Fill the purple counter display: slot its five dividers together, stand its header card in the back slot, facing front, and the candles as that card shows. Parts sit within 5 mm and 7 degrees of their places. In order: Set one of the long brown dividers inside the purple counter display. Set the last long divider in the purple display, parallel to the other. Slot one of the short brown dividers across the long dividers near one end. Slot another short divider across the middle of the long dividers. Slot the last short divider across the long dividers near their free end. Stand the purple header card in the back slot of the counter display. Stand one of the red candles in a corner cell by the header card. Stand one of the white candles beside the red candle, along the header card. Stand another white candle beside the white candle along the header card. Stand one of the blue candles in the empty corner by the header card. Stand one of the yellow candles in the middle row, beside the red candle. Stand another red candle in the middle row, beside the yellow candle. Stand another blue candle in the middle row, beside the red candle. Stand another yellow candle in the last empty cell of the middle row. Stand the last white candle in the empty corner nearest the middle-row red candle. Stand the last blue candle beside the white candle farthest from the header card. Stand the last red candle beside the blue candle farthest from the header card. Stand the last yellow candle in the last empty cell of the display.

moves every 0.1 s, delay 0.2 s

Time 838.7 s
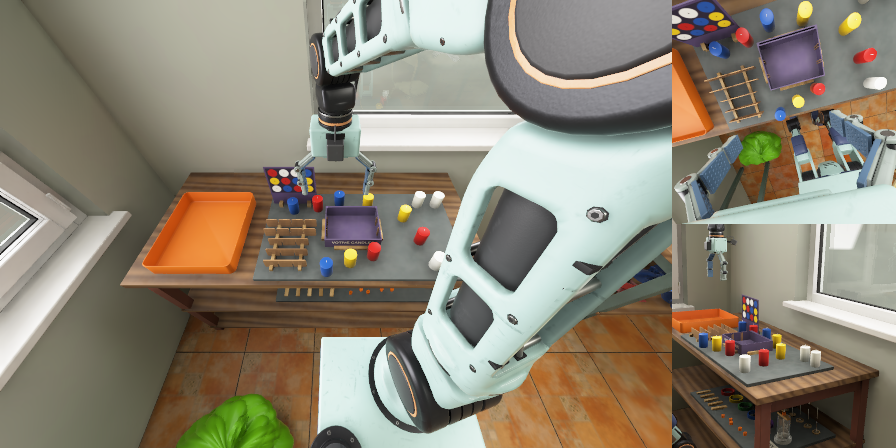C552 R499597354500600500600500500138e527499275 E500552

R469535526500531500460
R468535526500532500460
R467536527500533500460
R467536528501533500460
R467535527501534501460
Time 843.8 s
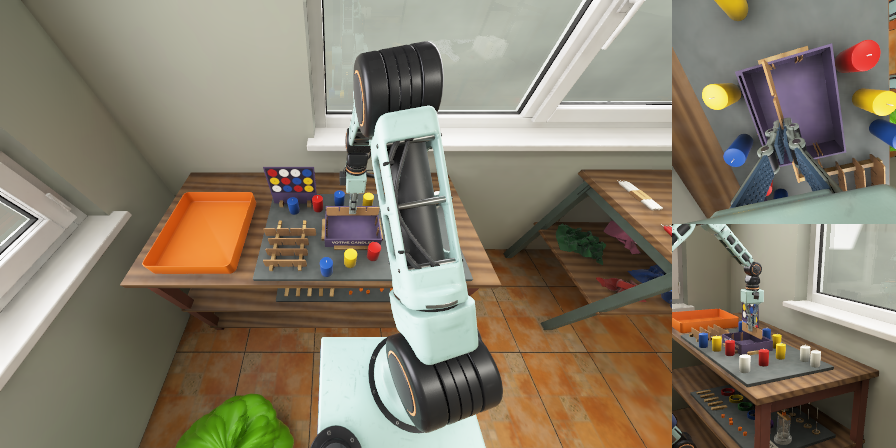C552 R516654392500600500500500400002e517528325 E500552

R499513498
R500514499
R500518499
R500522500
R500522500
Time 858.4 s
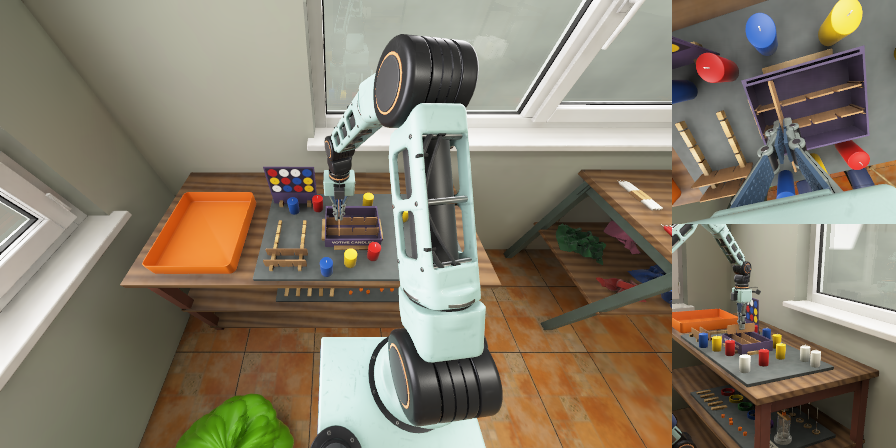C552 R503655385501600500600499500002e524526324 E500552

R501510501
R501513501
R500514500
R500514500
R500516500
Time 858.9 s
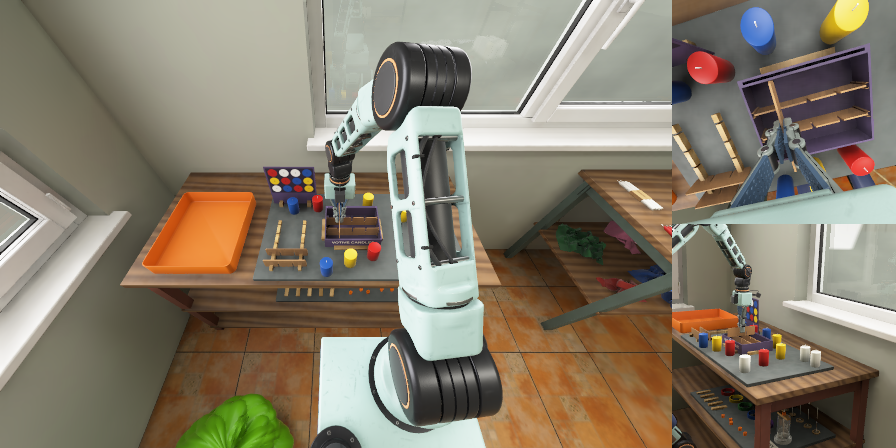C552 R503659385501600499600499500002e524528326 E500552

R500517500
R500517500
R500515500
R500512499
R500507499
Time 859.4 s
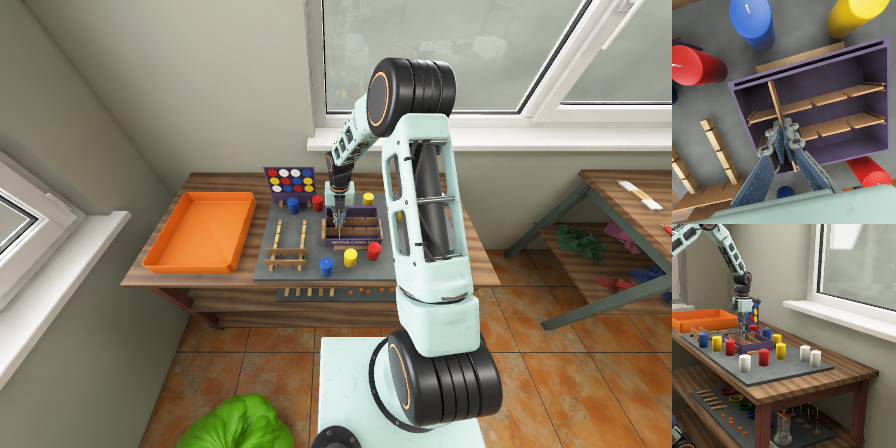C552 R503667385501600500600499500002e523533329 E500552

R500504500500500500500
hold
hold
R500504500500500500512
hold
hold
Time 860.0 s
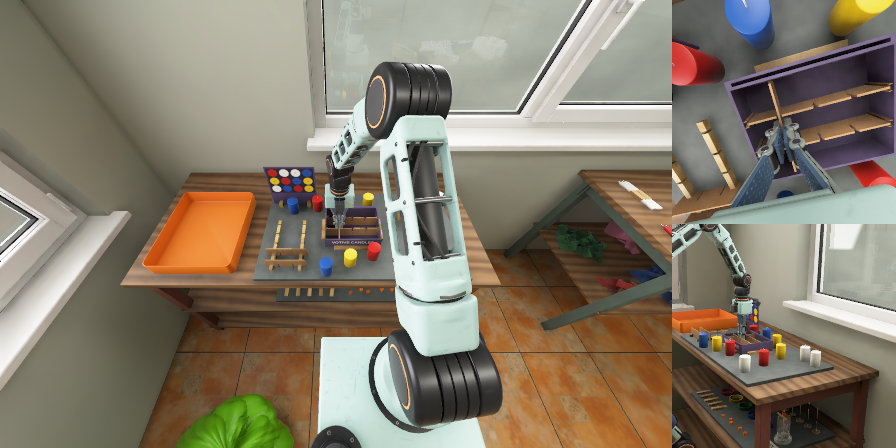C552 R503669385500600500600500500005e523534331 E500552

hold
R500488500
R500470500
R497457498500503500500
R492453493500508500500
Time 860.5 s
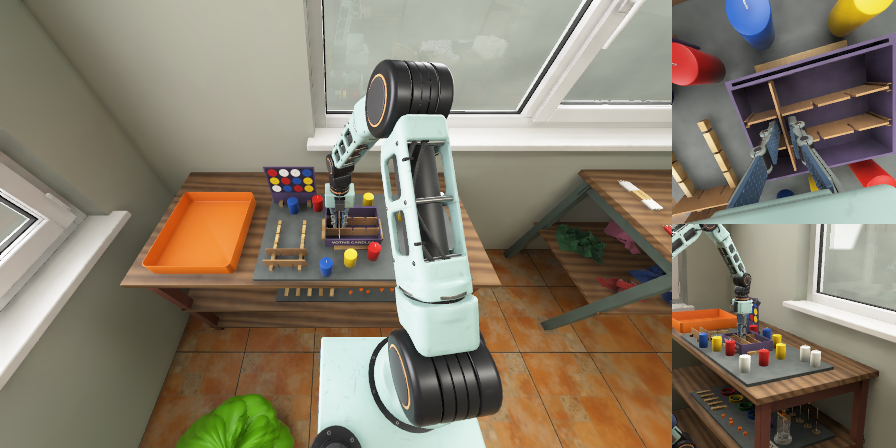C552 R503664385501600500600499500018e523531328 E500552

R484463486500517500500
R476483478499526500500
R470500475499532500500
R467504476500534500500
R465504478500534500500
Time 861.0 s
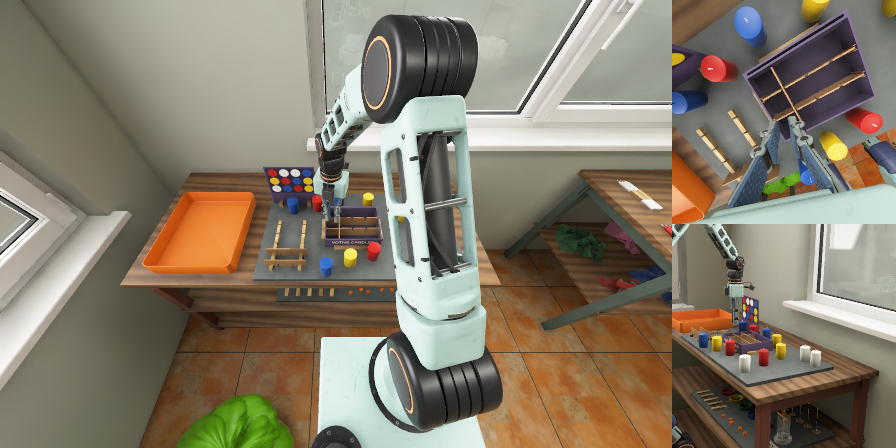C552 R493650377500600500593500464018e516520316 E500552

R464505480500534500500
R463505482500534500500
R463505481500534500500
R463504481500534501500
R462505481500534501500
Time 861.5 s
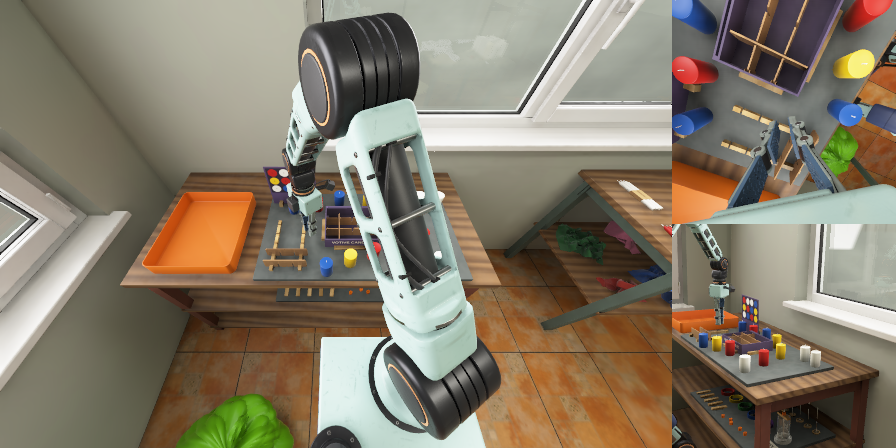C552 R473652366501600500553500415018e501521310 E500552

R466505483500531500500e476505489
R471506486500527500500e480506491
R480509491500519500500
R491514495500509500500
R497513499
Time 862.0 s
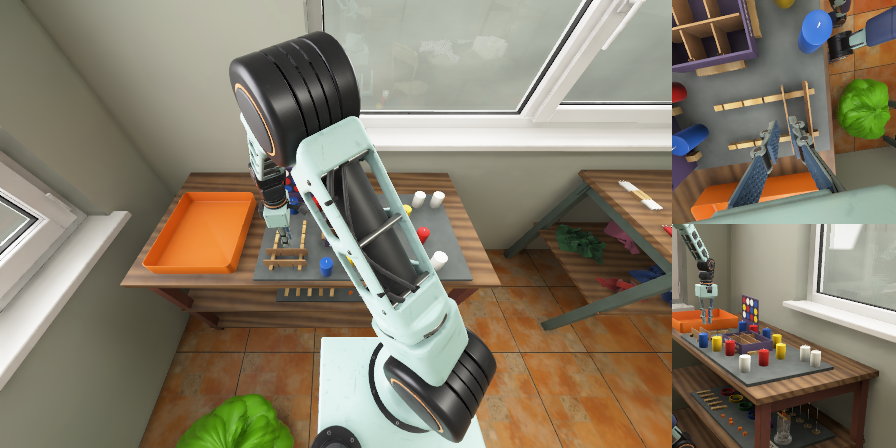C552 R456656358500600500503500400018e488524304 E500552

R499508500500501501500
hold
hold
hold
hold
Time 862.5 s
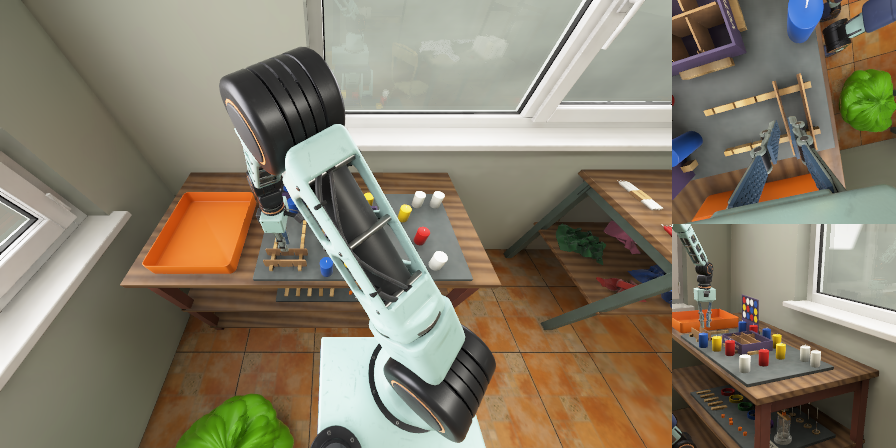C552 R455659357500600500500500400018e486526305 E500552

R500509499
R499519499
R499524499
R500522500500500500482
R500514500
R500506500
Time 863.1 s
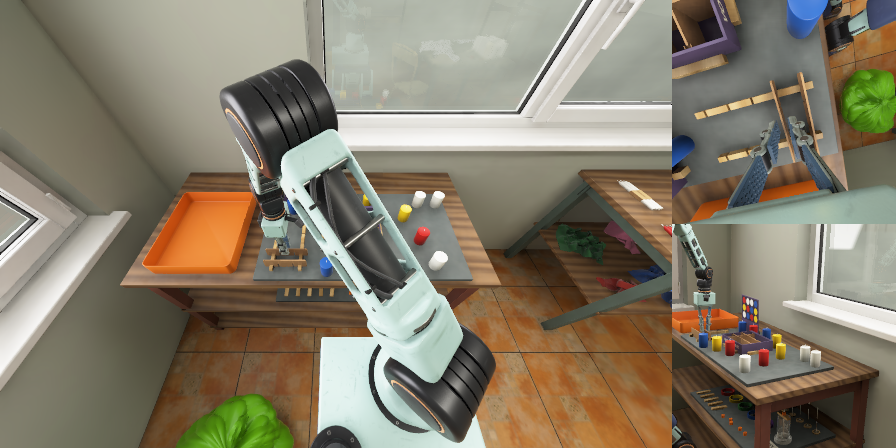C552 R455666357500600500500500400018e484529308 E500552

hold
R500501500
hold
hold
R500484500
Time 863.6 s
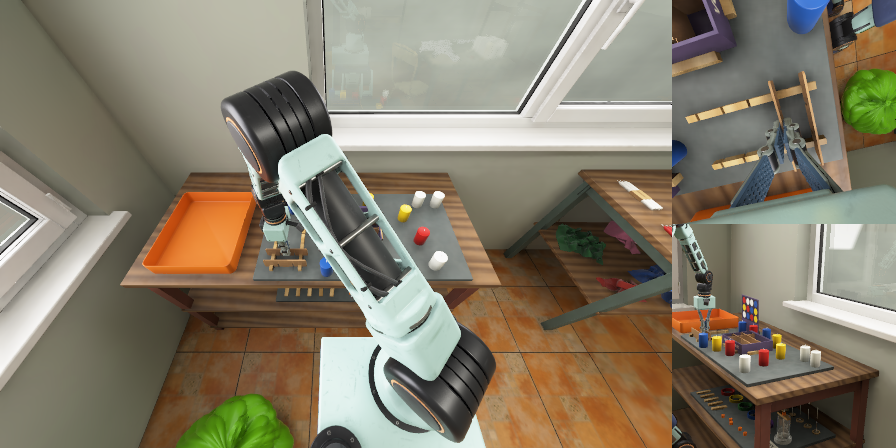C552 R455670357500600500500500400002e483532309 E500552

R500465500
R501453500500499500500
R505453501500496499500
R519466504499486499500
R535481508499476499500
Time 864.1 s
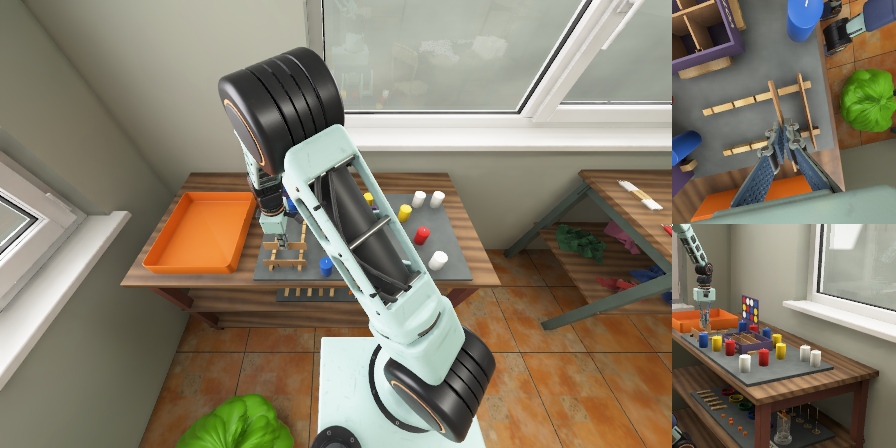C552 R455655357499600501501501400002e489522302 E500552

R543494513499471500500
R543500516500470500500
R542503519500469500500
R541503521500469500500
R540502522500469500500
